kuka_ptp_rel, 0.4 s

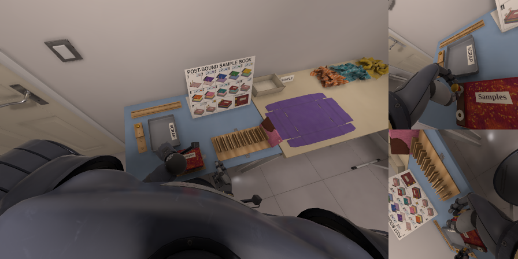R joints 6 41 -97 121 122 74 63, 263 -62 125, 82 58 3, 26 -33 -91, 16, tips 15 32 125, 24 62 125, 7 63 126, -9 40 66, -21 39 59. L joints -26 11 -36 129 -45 -98 82, 266 171 94, 0 0 -100, -60 -80 0, 18, tips 15 -29 124, 23 -62 125, 6 -62 125, -10 -41 58, -21 -39 54. Torso joints 845. Base. Head 13 63. Camera 111 14 736, 44 11 -89, 23 -97 0

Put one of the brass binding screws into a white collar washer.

R: GRIP(15.7)
L: PTP_REL {A1 0.08, A2 -0.05, A3 0.18, A4 -0.80, A5 0.43, A6 0.73, A7 0.26}
L: GRIP(3.5)
